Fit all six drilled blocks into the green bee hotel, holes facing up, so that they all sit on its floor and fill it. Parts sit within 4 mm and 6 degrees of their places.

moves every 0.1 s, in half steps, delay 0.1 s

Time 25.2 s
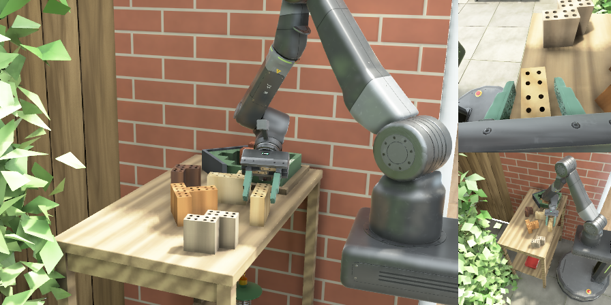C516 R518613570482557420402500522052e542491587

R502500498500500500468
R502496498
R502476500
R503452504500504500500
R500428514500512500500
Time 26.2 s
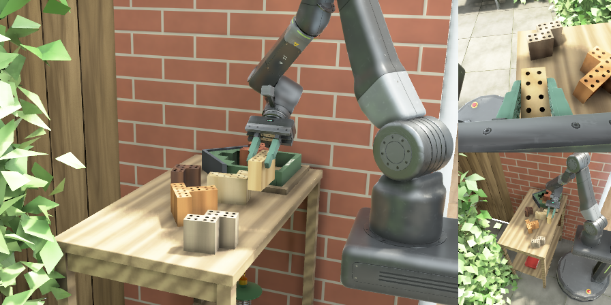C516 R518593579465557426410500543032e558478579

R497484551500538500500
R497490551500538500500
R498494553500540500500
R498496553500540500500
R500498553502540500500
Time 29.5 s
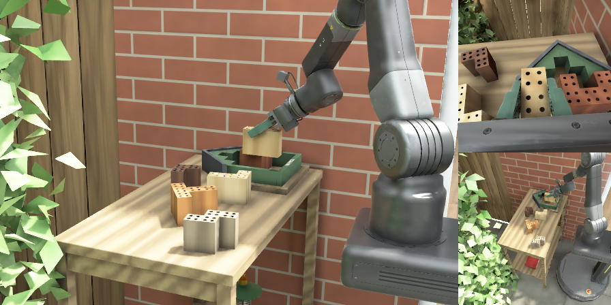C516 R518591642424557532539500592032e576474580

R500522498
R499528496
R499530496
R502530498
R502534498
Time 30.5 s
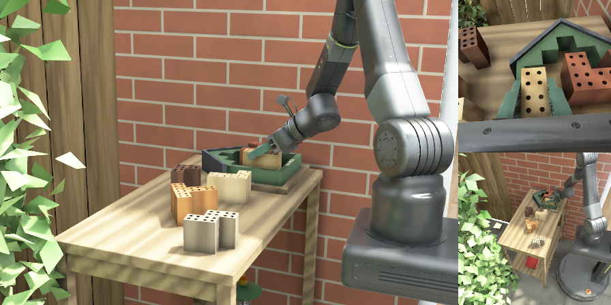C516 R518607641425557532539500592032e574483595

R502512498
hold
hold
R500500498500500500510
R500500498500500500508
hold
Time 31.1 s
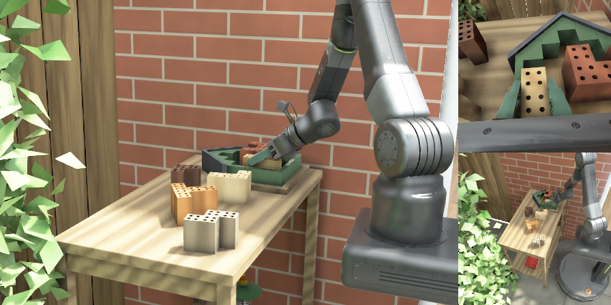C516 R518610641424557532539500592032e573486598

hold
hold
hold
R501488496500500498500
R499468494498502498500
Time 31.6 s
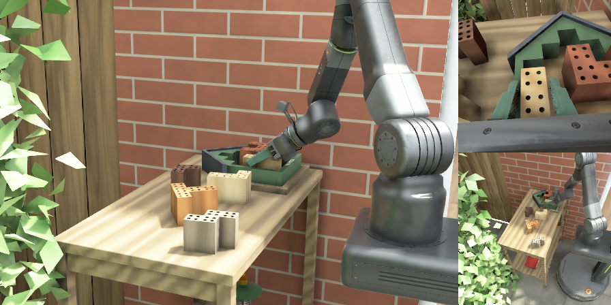C516 R518610641424557532539500592040e573486599

R494448489495508497500
R491436479493518493500
R488438472491528491500
R485452470491534491500
R483470468493536493500
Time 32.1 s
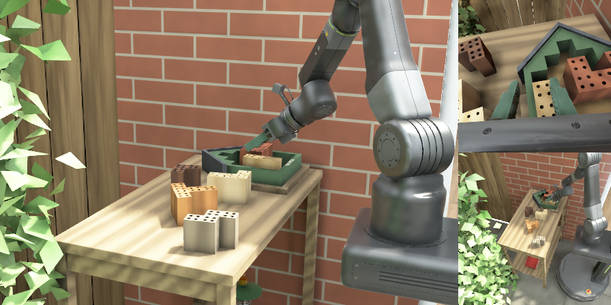C516 R517598637431562538550503587040e573475580

R481480466493536495500
R483486464493538495500
R483488464495538495500
R482494462495536497540
R482498460495536497540
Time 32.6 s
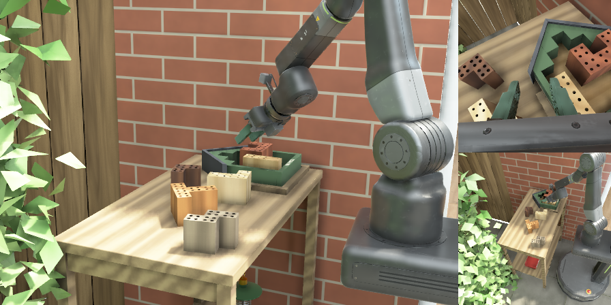C516 R512592629451568554577504564040e571469563

R482500462495538497540
R482500462497538496540
R484502462497538496540
R484502462500538498540
R486502464500538498534
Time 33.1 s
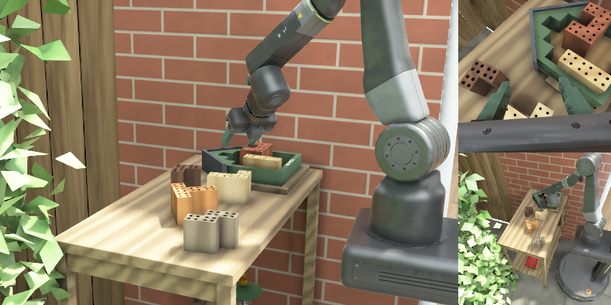C516 R506592617476572566595503531082e562469555

R486504464500536498500
R487504466502536498500
R487506466504538497500
R487508468504536497500
R489512469506534497500
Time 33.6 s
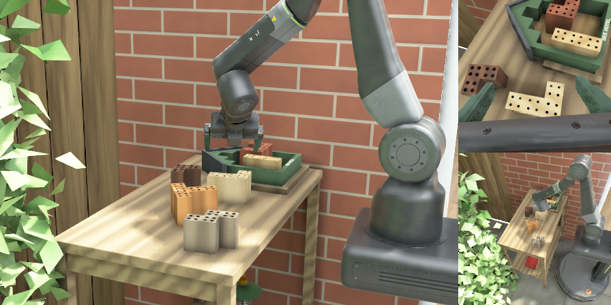C516 R503594608502571571600501496110e550473553

R492516475506528497500
R495522482504520497500
R499518490502512500500
hold
hold
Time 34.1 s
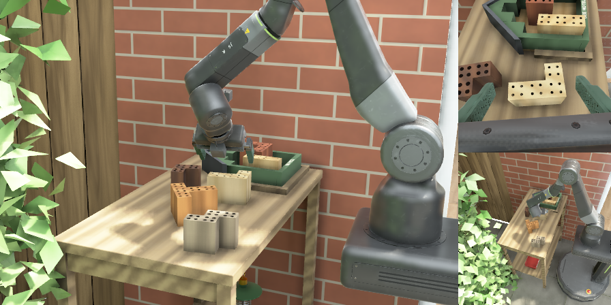C516 R501598603517568571597500477110e541478553

hold
hold
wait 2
R502500502
hold
hold
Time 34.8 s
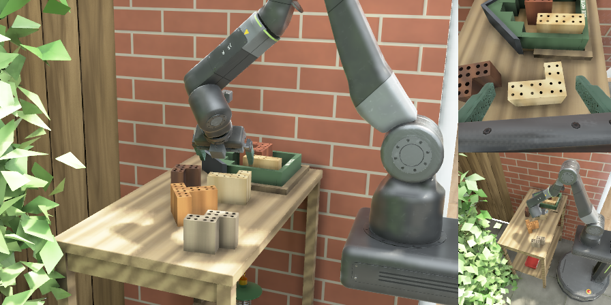C516 R501598603517568571597500477110e540478553

hold
R505516507
R507534517
R507548521
R507554519
R506548513
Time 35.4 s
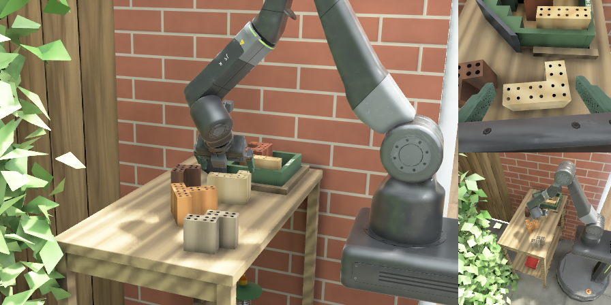C516 R502606607517568571597500477110e536482557

R503536506
R502518502
hold
hold
hold
R502498498500500500460
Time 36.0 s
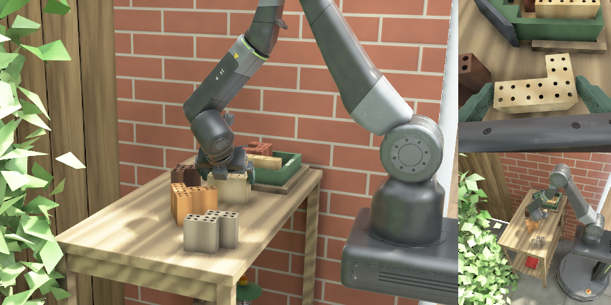C516 R502613608517568571597500477110e530486560

R502498498500500500460
R502498500500500500460
hold
R502500500500500500460
R502498500500500500490
R502486500500500500490
R502464500500500500490
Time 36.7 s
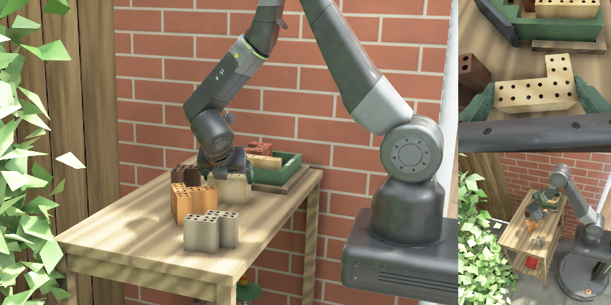C516 R502613608517568571597500477100e530486560

R505436503500496500500
R510410511500490500500
R518406524500482502500
R526420537503470504500
R531440546505464503500
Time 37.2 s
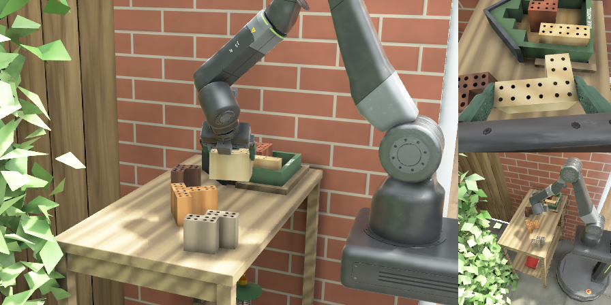C516 R504596611511569572599501484100e546476556

R534458550505462503500
R534474550505462503500
R536486551505460503500
R538492553504460501500
R542496554502462502500
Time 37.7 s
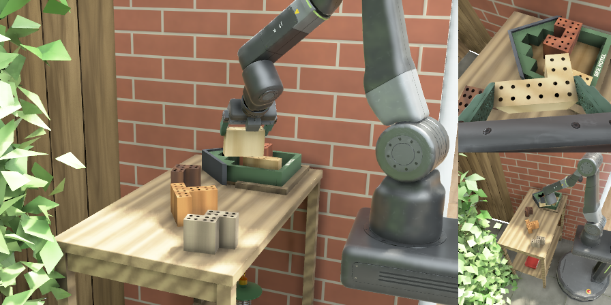C516 R512586624483566573598504520100e567468554

R542498554502462500500
R542498554502462500500
R542498552502462500500
R540498549502464498500
R537498547502464498500
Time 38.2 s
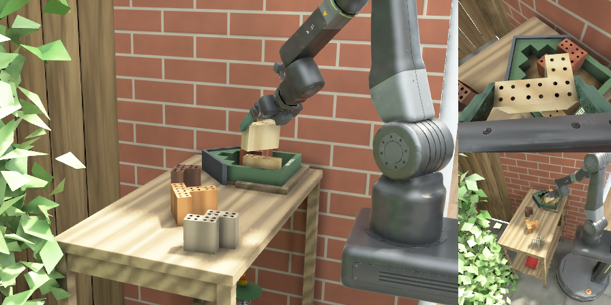C516 R523586639457565563584504553100e576467560

R537498545499464496500
R539500545499464496500
R539504543501462496500
R536506541501462496500
R534510535499464496500
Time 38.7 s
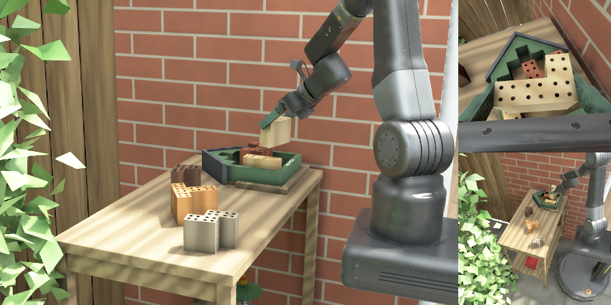C516 R534586652440566545561501579100e580470572

R529514530499470496500
R521518521502478498500
R512516510502486500500
R505508503
R500502498500498500500
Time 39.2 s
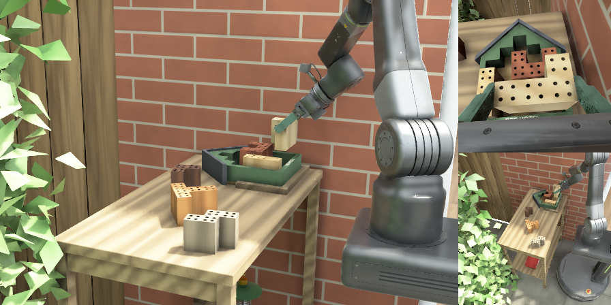C516 R541591659433568529540500592100e583475584

hold
R500498498
hold
hold
R498502498
R495508497
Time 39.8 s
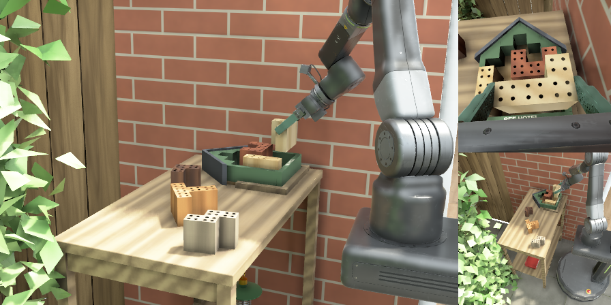C516 R541591659432568528539500592100e583476585

R497512496
R500514498
R502518498
R500522498
R500526498
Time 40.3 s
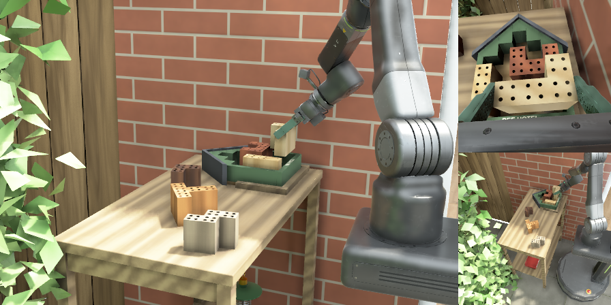C516 R540595659433568528539500592100e583477588

R500528498
R502530498
R504534499
R502536500
R502534500
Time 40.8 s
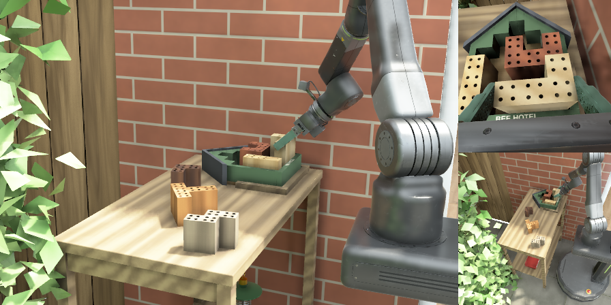C516 R540603659432568528539500592100e582482595

R502526498
R502520498
R502510498
hold
hold
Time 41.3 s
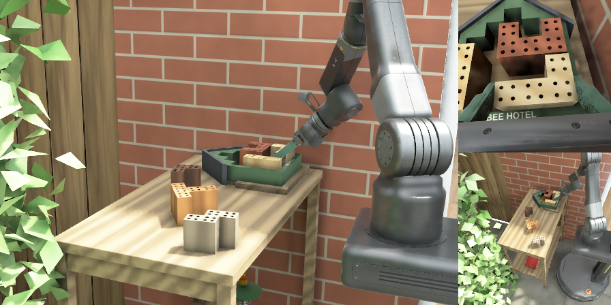C516 R540610660432568528539500592100e582486600

R500498498
hold
hold
R500500498500500500510
R500500498500500500508
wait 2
R500490498
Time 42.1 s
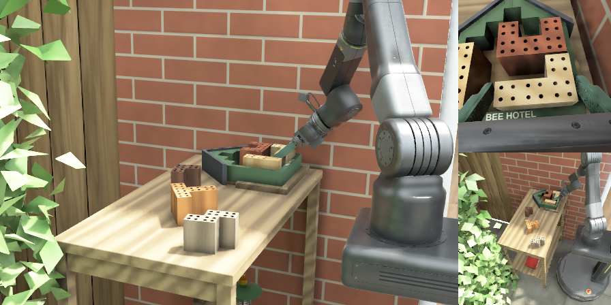C516 R540610660433568528539500592110e582486601

R500468498
R495446491500498498500
R482426476499494496500
R465428455499490494500
R447456431497486490500
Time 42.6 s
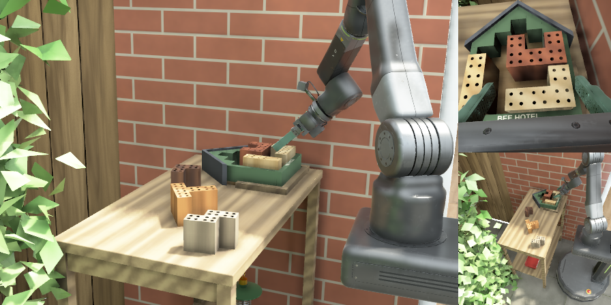C516 R538598657433570526536500593108e580477587

R433486417496482486500
R428500410496480486500
R428502408496480486500
R430500409496480486500
R430500409498480486500
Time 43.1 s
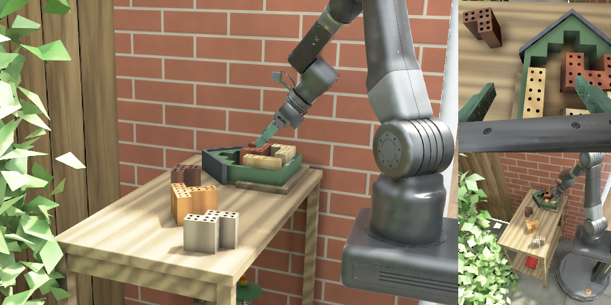C516 R522595637438577514522500598108e573473576

R430500409498480486500
R430502407498480486500
R430500409498482486500
R430500409500482486500
R432500409500480486500
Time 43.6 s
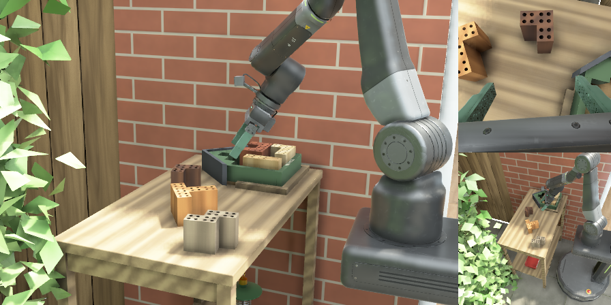C516 R503596613448585502504500600108e564471563

R432502409500480486500
R432502411500480486500
R432502413500480486500
R435502417502482488500
R445506427502484490500
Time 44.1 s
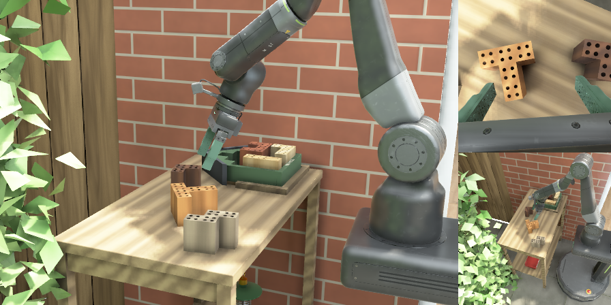C516 R484596589460592494486500599108e554472553

R462514449501488492500
R480516473
R492508489500498500500
R500500498
hold
